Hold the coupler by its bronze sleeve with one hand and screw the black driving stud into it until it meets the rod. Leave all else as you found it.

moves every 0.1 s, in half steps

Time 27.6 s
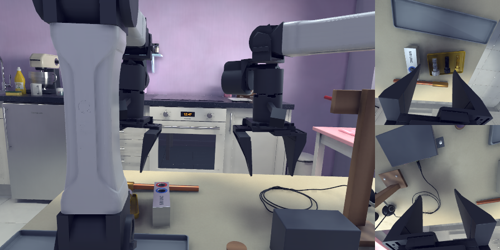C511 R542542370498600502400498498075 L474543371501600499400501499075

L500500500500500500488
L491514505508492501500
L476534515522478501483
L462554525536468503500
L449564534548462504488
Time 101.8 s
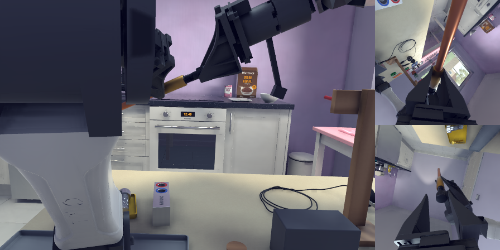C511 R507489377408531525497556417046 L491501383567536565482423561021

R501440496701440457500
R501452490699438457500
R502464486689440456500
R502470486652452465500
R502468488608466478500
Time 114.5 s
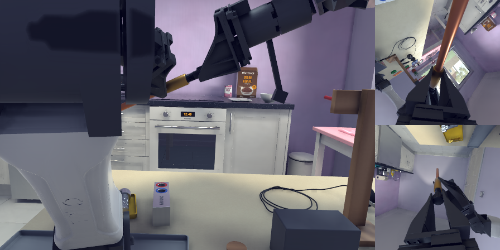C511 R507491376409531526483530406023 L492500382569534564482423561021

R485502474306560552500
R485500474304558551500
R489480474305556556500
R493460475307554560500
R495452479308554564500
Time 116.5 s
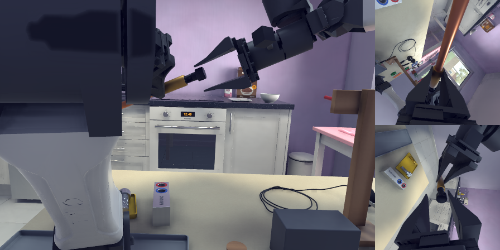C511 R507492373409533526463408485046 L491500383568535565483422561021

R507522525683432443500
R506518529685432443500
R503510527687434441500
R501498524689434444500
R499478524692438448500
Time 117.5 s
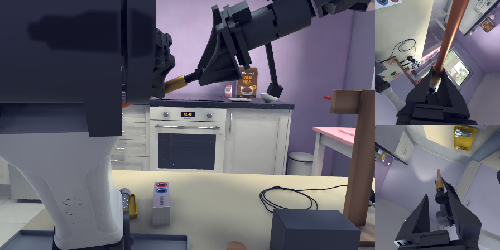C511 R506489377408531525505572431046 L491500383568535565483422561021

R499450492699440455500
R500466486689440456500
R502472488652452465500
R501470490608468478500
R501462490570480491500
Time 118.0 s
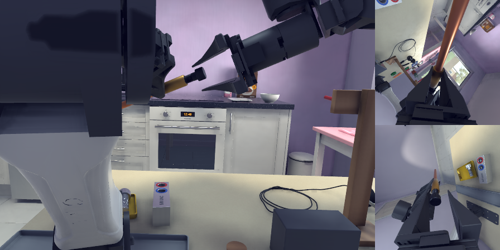C511 R506490376409533524537592510046 L491500383568535565483422561021

hold
R505458493
R507466493517496506460
R507472493511498505460
R507478493507500505460
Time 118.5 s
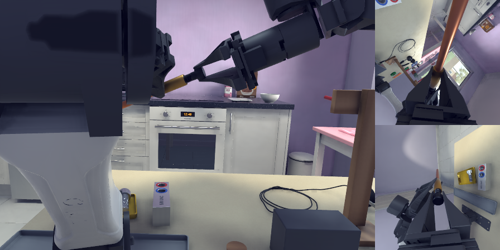C511 R505488376409532525537590522023 L491500383567535565483422560021

R505472493507498507477 L502444514528506506500
R505478493499502506500
R511508495461516509500
R514536498414532511500
R517544496370548522500
R515544492337558527500
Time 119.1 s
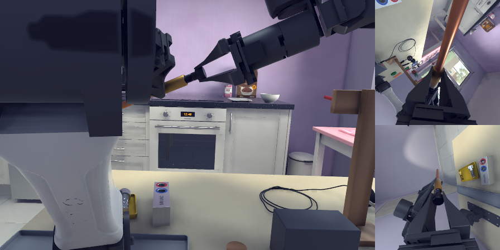C511 R506489376408531525533595501023 L492500382568535564483422560021

R511542489318566533500
R508540483308568536500
R505534476305568539500
R501528474303568543500
R495512473304564549500
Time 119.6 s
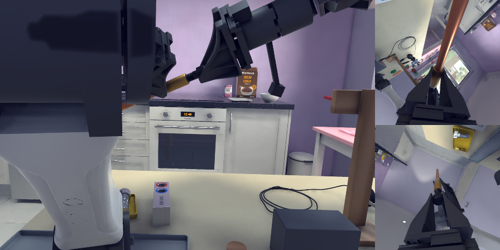C511 R506490376409532526497557418023 L492500382569534564482423561021

R489498474306562554500
R487498476306560554500
R487496476306560554500
R489478476307558556500
R493458477309556560500
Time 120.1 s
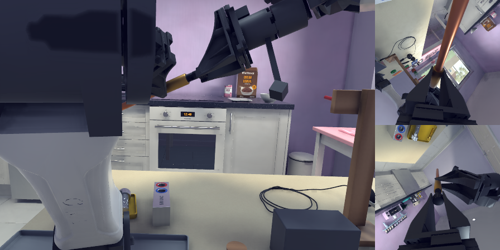C511 R506491375409531527461459418023 L492500382569534564482423561021

R494450481310556564500
R496450485310558564500
R498458484310560564500
R502466484317560559500
R504472488355548548500
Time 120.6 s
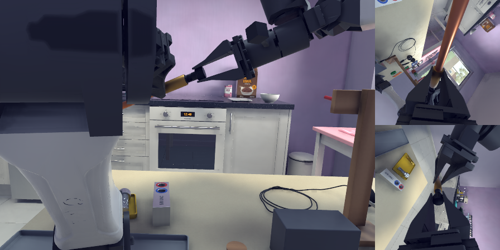C511 R505491373409531528470405507023 L491500382568535564482422561021

R503474492399532533500
R505476495
hold
R507480495483506510523
R511482493489502509500
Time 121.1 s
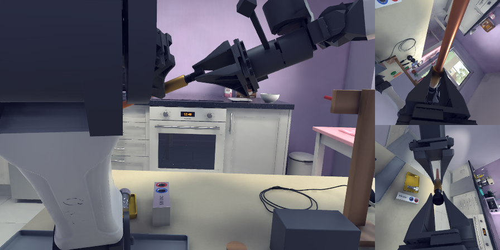C511 R505490373409532527485414549034 L491500382568535564482423561021

R513490494499496506500
R517518494534480488500
R517542494576464472500
R518546504620450457500
R518542516650444449500
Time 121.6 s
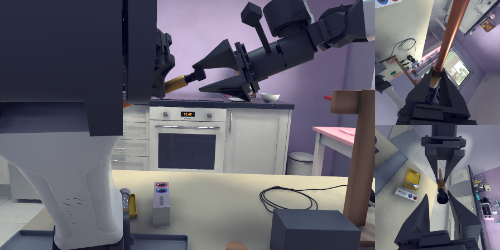C511 R506493372409533526476408532046 L491500382568535564482423561021

R513530522670438445500
R509526521679432444500
R509522525683432443500
R506516531687434441500
R500510528689434442500
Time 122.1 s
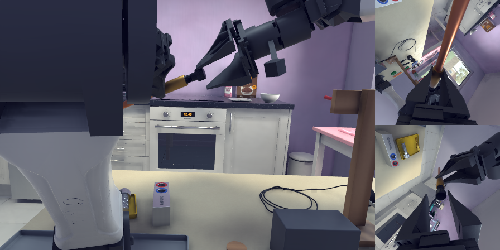C511 R508492376409531527459433438046 L491500382568535564482423561021

R499500526691436442500
R499480524692438446500
R499460524696442451500
R499448520698444453500
R498438514699442455500
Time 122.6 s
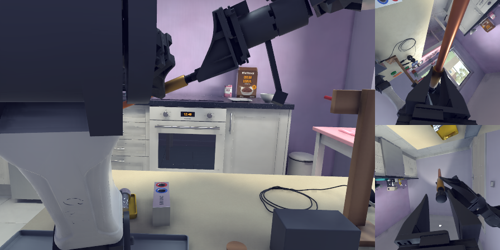C511 R506491377408531526483529406046 L491500382568535564482423561021

R499436504699442455500
R501438496699442455500
R503450490699440455500
R504466484691442454500
R504472486652454465500
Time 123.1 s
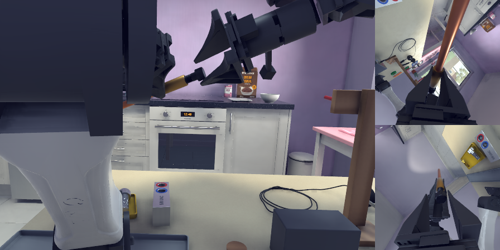C511 R506488376408531525525594476046 L491500382568535564482423561021

R502470488608468478500
hold
hold
R505460493526494505460
R507466493517496506460
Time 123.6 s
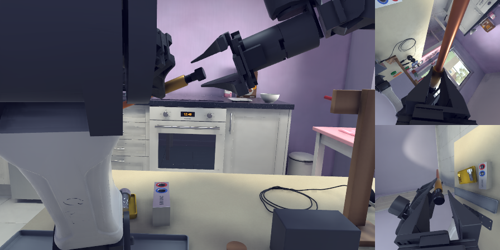C511 R505488376408531525537591520046 L491500382568535564482423561021

R507472493511498505460
R505472493509498507475
R507476493501502506500
R511506495463516509500
R515538496416532513500
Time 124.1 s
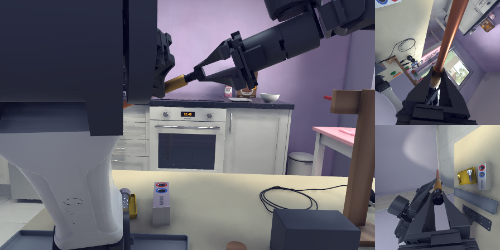C511 R505488376409531525536591518023 L491500383568535565482422561021

R515546494370548522500
R513546490337558529500
R510544485318564533500
R509540481310568538500
R505534476305568539500
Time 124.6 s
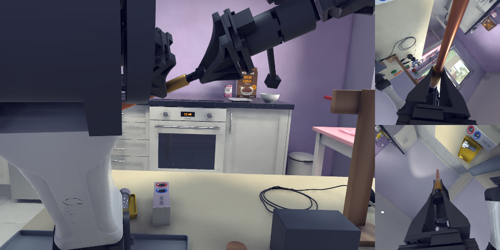C511 R507490376409532526510578439023 L492500382569534563482423561021

R500528472305566543500
R491512473306564550500
R485498474307562556500
R483498476307562556500
R483496476305560556500
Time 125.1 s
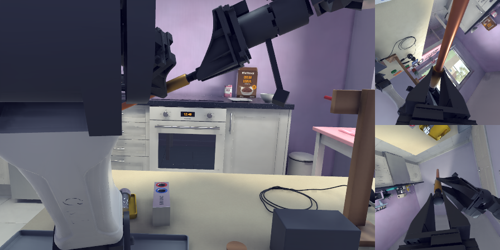C511 R506492375409531527468490406023 L492500382570534563482423561021

R487478476307558560500
R491458479309556562500
R492450483310556566500
R494448487310558566500 L494446517529500510500
R498456488310562564500
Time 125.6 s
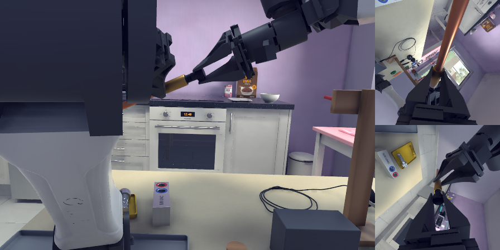C511 R505491373409531527462411475023 L492500382568535564482423561021

R500466488317562559500
R501470490355548548500
R503474494399534533500
R504476497 L498444516
R504478497468512514500
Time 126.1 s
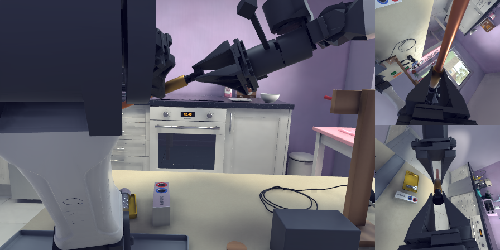C511 R505490373409532527483413546023 L491500382568535564482423561021

hold
hold
R511484495495500507523
R513492496501492506500
R515518496536478488500
